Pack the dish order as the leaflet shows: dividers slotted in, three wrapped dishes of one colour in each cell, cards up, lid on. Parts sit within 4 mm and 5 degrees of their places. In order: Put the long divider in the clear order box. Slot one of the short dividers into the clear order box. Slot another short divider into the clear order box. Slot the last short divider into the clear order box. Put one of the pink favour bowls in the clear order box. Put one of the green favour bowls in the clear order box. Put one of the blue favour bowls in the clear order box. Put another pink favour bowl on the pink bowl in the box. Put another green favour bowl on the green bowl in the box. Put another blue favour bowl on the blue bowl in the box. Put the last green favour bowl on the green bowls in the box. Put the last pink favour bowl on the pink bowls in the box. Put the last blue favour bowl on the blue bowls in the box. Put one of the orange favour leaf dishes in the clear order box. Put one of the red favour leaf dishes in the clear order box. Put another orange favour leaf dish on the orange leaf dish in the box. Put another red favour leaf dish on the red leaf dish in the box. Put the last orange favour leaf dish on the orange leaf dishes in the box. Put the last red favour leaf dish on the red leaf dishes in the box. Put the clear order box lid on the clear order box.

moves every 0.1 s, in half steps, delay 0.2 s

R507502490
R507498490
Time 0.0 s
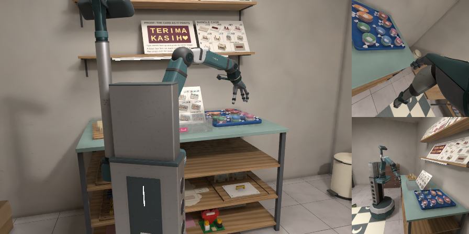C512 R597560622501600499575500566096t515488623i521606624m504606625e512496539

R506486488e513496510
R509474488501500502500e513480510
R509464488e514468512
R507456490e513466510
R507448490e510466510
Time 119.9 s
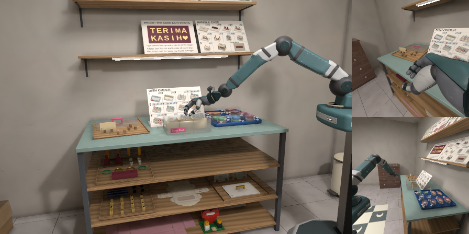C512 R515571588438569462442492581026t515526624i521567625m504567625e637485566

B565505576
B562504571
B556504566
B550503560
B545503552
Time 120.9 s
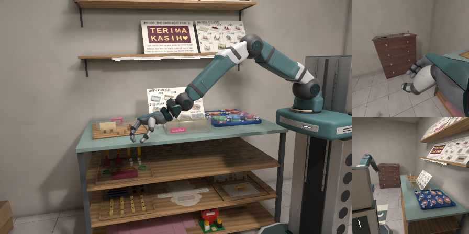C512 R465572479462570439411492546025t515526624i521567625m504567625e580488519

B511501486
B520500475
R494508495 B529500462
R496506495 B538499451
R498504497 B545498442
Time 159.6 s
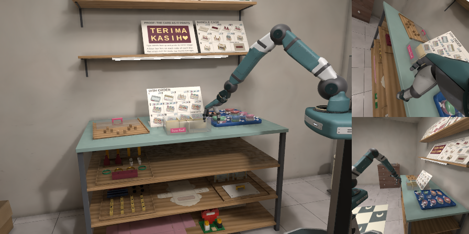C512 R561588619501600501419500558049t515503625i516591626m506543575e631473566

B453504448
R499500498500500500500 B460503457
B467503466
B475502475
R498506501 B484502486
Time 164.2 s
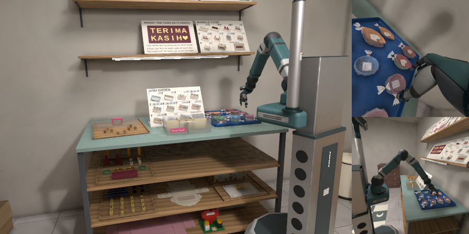C512 R634587736502600500483500599049t515503625i516591626m506543575e653472642

hold
R506500498504498502500
R505502496510498503500
R504504492518500504500
R504504489526500505500
R503504488532500506500
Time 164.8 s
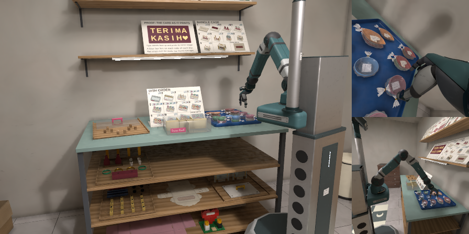C512 R634587736502600504483497598049t515503625i516591626m506543575e652472642

R501506489535500506500
R501512489536500508500
R501522489533500507500
R503534490526500505500
R505548494515500503500
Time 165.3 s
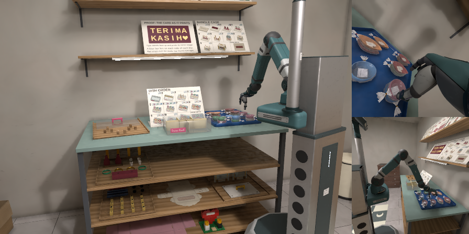C512 R633588734496595532484468593050t515503625i516591626m506543575e652472642

R497548500507498502500
R482532506501498504500
R470516513499496506500
R464506522500496507500
R467502533499498506500
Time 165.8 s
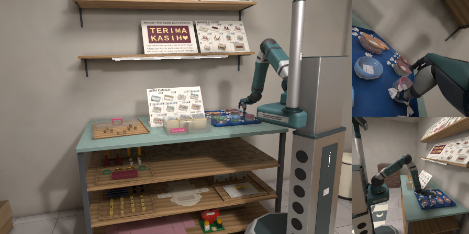C512 R631597734493590544484456588050t515503625i516591626m506543575e649481650

R473500541499498506500
R481500545
R489498549
R501500550500500500500
R511500550500500497500
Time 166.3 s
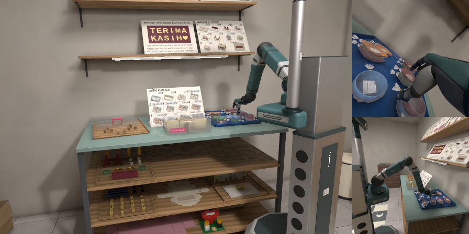C512 R620598744487589543485456588050t515503625i516591626m506543575e646486653

R521500547502502496500
R531498544502502496500
R539500538501502494500
R547500532502504493500
R547500522502502493500
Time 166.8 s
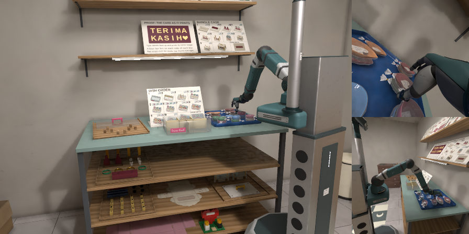C512 R622598757490590543485456588050t515503625i516591626m506543575e647492657

R540500512501502494500
R526492505
R512478499
R505464486496500501500
R508458468486500501500
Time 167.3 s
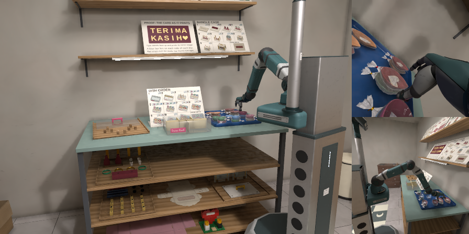C512 R631598763496590544485456589050t515503625i516591626m506543575e651493658

R516464452474502500500
R522478443467504500500
R522488440464504500500
R523492442464504500500
R521494449469504499500
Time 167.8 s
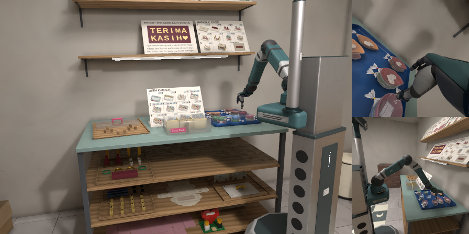C512 R633589754497596529486471595050t515503625i516591626m506543575e652482650

R516498462477502500500
R513498477486502501500
hold
hold
hold
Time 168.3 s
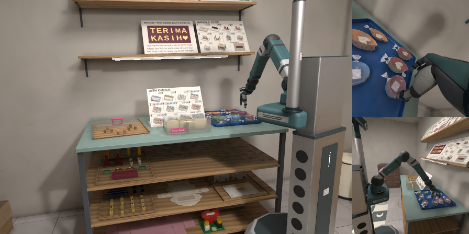C512 R636588741498600506489494599050t515503625i516591626m506543575e653475645

R507508500498500501500
R507522500498506504500
R507538500498508507500
R506550501499506506500
R506548501501504504500
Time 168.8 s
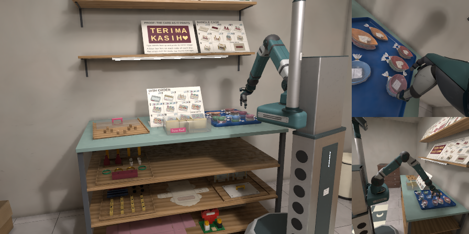C512 R636589741497600505490495599050t515503625i516591626m506543575e653476646

R504538499500502503500
R506524498
hold
hold
hold
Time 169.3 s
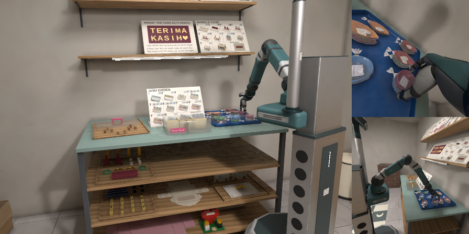C512 R635600742494600503495496600050t515503625i516591626m506543575e652482651

Rt500504500i500497500
hold
Ri500497500
Rt500503500i500497500
Rt500503500i500497500
Rt500503500i500497500
Rt500503500i500497500
Rt500503500i500501500
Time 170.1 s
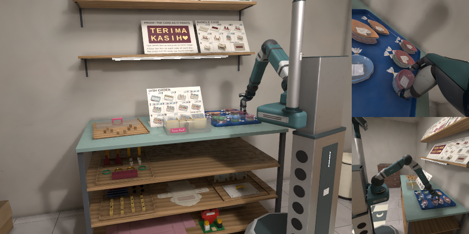C512 R635601742494600504495496600042t515508625i516586626m506543575e653482651

Rt500502500i500498500m500500499
Rt500505500i500494500m500500497
hold
Rt500505500i500494500m500500497
Rt500506500i500494500m500500497
Rm500500497
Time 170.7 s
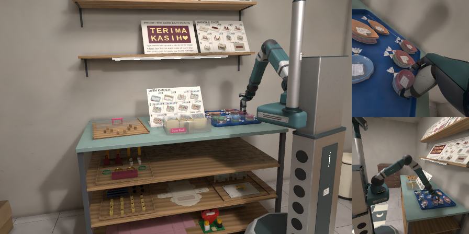C512 R635601742494600504495496600040t515509625i515584626m506543572e653482651

Rm500500497
Rm500500497
hold
Rm500500497
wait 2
R506492498
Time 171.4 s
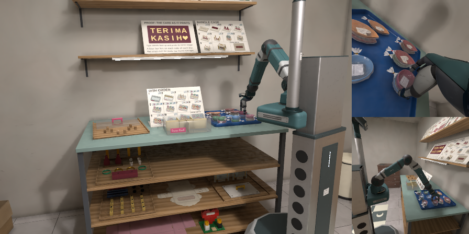C512 R635601742494600504495496600040t515509625i515584626m506544566e653482651

R506472498
R506448498
R502428496
R483426488500494500500
R452446474500488500500
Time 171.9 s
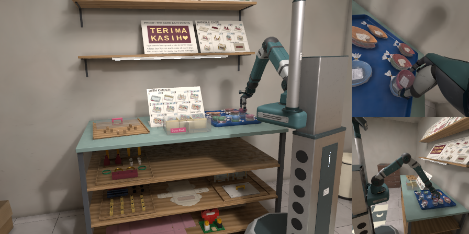C512 R635595742494600504495496600040t515509625i515584626m506544565e653479648

R425470465500482500500
R409488457500480500500
R403498456500478500500
R399500454500478500500
R399500454500478500500
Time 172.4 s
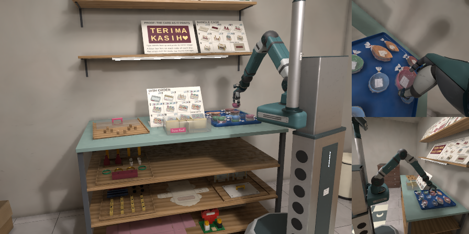C512 R617582733494600503482496598040t515509625i515584626m506544565e648471639

R398500452500478500500
R395502452500476500500
R395502452500476500500
R395500452500478500500
R395500452500478500500
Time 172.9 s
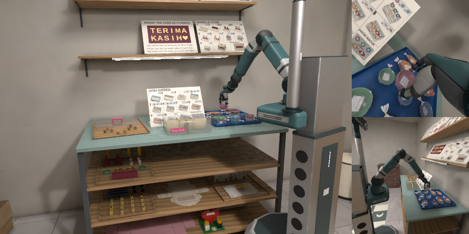C512 R590582722495600503461496592040t515509625i515584626m506544565e638470635

R395500452500478500500
R395500449500478500500
R393500449501478502500
R394502448501480502500
R395500449500480500500
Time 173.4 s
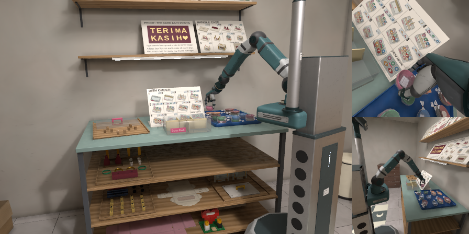C512 R563582710495600502443496582040t515509625i515584626m506544565e627472631

R395500449502480499500
R393500449502480499500
R393500446501482502500
R393500446501482502500
R396500446503482500500
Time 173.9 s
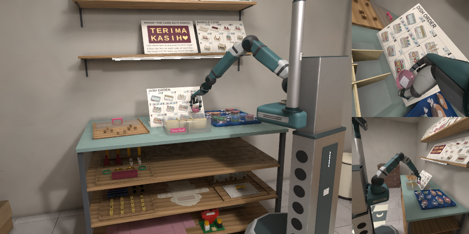C512 R535582698496600501429496570040t515509625i515584626m506544565e615477628

R396502446502482499500
R395500445502484499500
R396500446501484502500
R403500449501486502500
R416500453501488502500
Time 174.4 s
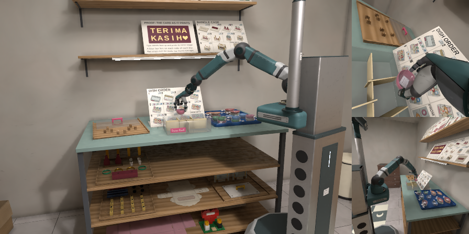C512 R511582687497600501419496558040t515509625i515584626m506544565e603487625

R439500464501492502500
R464500472501496502500
R484500482501498502500
hold
hold
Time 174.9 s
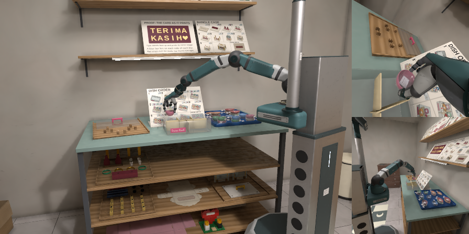C512 R492582678496600501414496550040t515509625i515584626m506544565e594499622

hold
R505508486500504503500
R512518483496508505500
R511532484
R504546489
R498554491
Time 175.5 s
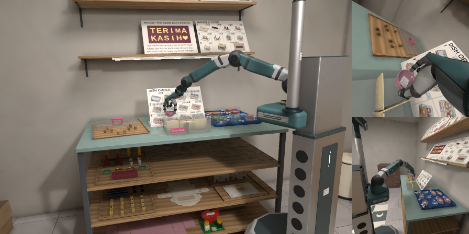C512 R493584677494600500415495552040t515509625i515584626m506544565e594497622

R498554491
R500552490501502502500
R501550492
R500542493
R500532493
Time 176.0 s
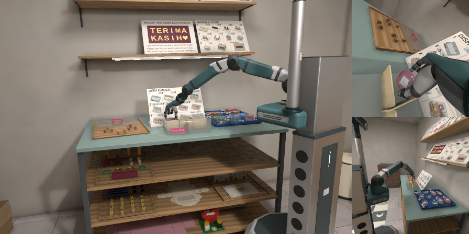C512 R493597676493600500415494553040t515509625i515584626m506544565e592504623

R498520491
R500514490
R498508491
hold
hold
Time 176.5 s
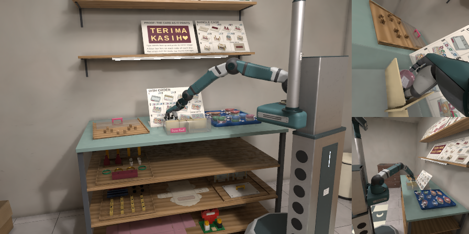C512 R493605676493600500415494553040t515509625i515584626m506544565e591509624

Rt500505500i500495500m500501500
R501500492t500502500i500498500
Rt500499500i500501500m500499500
Rt500497500i500503500m500499500
Rt500497500i500503500
hold
Rt500498500m500500503
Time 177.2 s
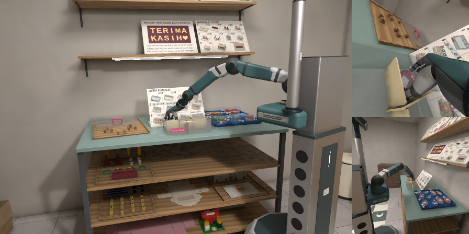C512 R493606676493600500416494553044t515507625i515587626m506543565e590509624

R500492493i500501500m500500506
R500480493t500498500i500501500m500500506
R500464493m500500506
R500450490
R498440491
R498438491i500501500
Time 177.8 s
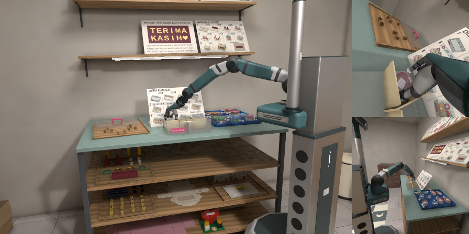C512 R493600677493600500416494553046t515505625i515589626m506543573e591506624

R500450493
R500466490
R500484490
R498494491
hold
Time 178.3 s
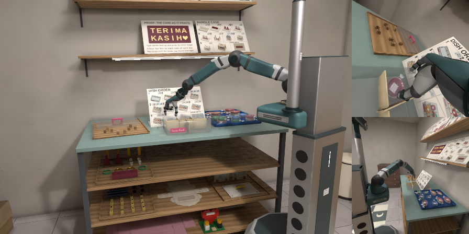C512 R493587676493600500416494553047t515504625i515589626m506543574e594498622

hold
R501500492t500498500i500502500
R516500495
R534502499502504499500
R558500506500506497500
R579500510500508497500
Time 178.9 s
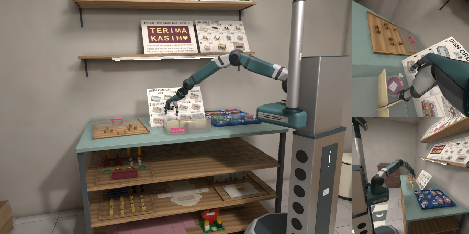C512 R495587677493600500416494554049t515503625i515591626m506543574e595497622

R591500513500508497500
R597502514501510494500
R598502516499510496500
R599502517499512496500
R600502519499512496500
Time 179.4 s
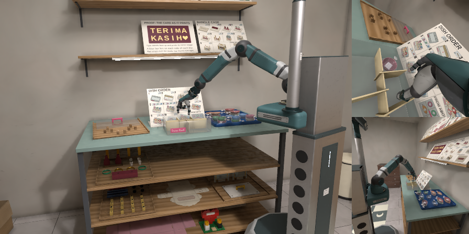C512 R518587682495600501420496560049t515503625i515591626m506543574e604484623

R600502519499512496500
R599502520499512496500
R600502522498514494500
R601502520498514494500
R601502520499514496500
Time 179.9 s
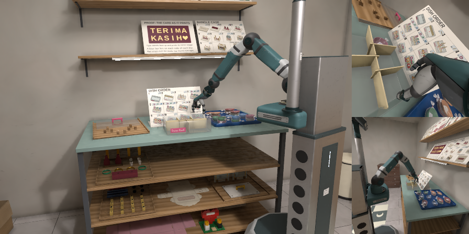C512 R545588688498600501427498569049t515503625i515591626m506543574e616474625

R601502520499514496500
R601502523499516496500
R597502521499516496500
R589502520499514496500
R569502515499512496500
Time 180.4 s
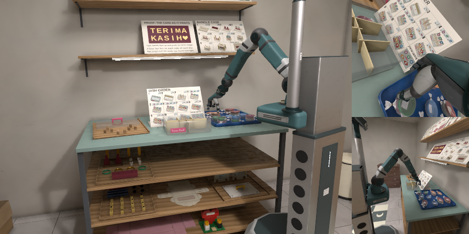C512 R569588694501600500437501577049t515503625i515591626m506543574e627468626

R549502511499508498500
R526502505
R511500501
R504500499500500500500
hold
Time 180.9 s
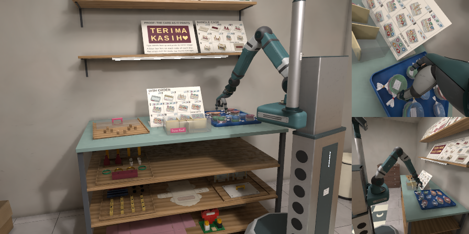C512 R585588697503600498444503583049t515503625i515591626m506543574e634466627

R502502499
R502514499
R502530499
R503544498
R502550496
R502542496
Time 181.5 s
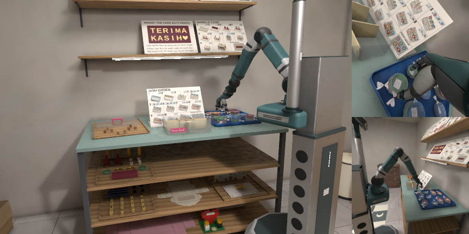C512 R585591698504600498444503583049t515503625i515591626m506543574e633467629

R502530496
R503516498
hold
hold
R500500497
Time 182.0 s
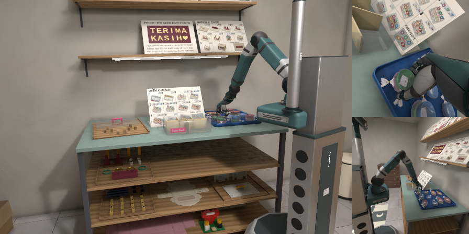C512 R585601698504600498444503583049t515503625i515591626m506543574e630472634

Rt500503500i500497500
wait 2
Rt500503500i500497500
hold
Rt500503500i500497500
Rt500503500i500497500
Ri500497500
Rt500503500i500497500
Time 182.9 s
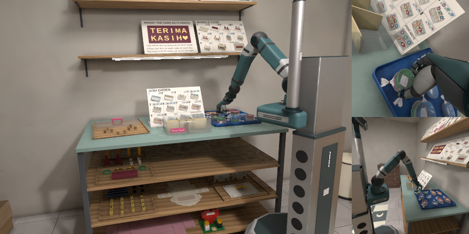C512 R585601698504600498444503583042t515508625i515585626m506543574e630472634

Rt500501500i500499500
Rt500505500i500495500m500500498
Rm500500497
Rt501506500i501494500m500500497
Rm500500497
Rm500500497
Rm500500497
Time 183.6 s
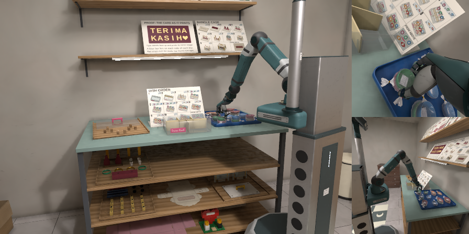C512 R585601698504600498444503583039t515509625i515584626m506543571e630472634

Rm500500497
hold
Rm500501498
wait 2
R500490497
R500472497
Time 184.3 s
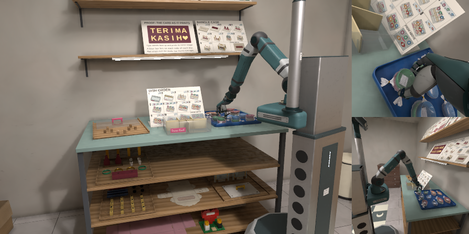C512 R585601698504600498444503583040t515509625i516583626m506544565e630472634

R501448494
R500426490
R497432470500496500500
R492468433500490500500
R487502404500486500500
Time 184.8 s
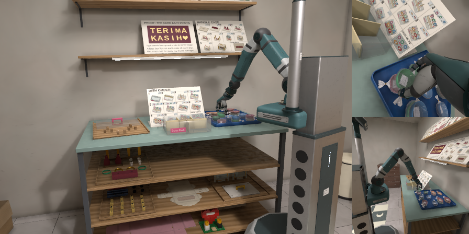C512 R585590697503600499444503583040t515509625i516583626m506544565e633466628

R483522392500484500500
R483530389500482500500
R483532389499482498500
R483536402499484498500
R485550425500488500500
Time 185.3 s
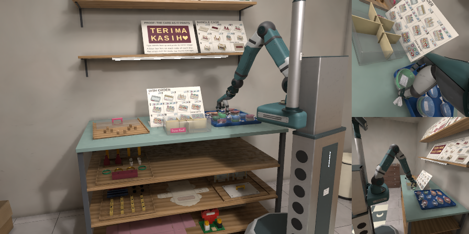C512 R583590674503600500434503575040t515509625i516583626m506544565e634461617

R489558453500492500500
R492558476
R493546488
R497530492
R498516494
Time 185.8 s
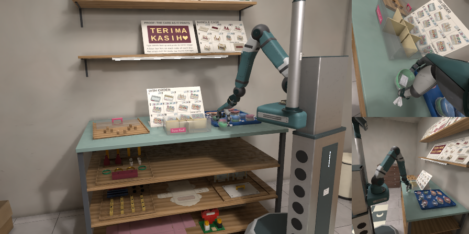C512 R581602659504600499426503568040t515509625i516583626m506544565e625465619

hold
hold
hold
Rt500503500i500497500
Rt500501500i500499500
Rt500498500i500502500
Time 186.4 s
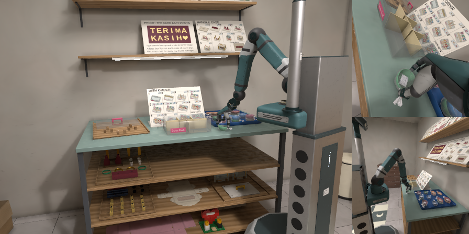C512 R581606658504600499426503568040t515509625i516583626m506544565e622468622

Rt500496500i500504500
Rt500495500i500505500
Ri500504500m500500501
R498496494t500497500i500503500m500499505
R498482494m500500506
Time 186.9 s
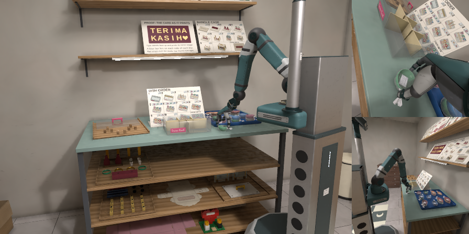C512 R581606658504600499426503568047t515505625i515588626m506544565e622468622

R501468492499500498500m500500506
R508456481495500494500i500501500m500500504
R520456467487500487500
R531472451480500480500
R537486444477500477500m500500501
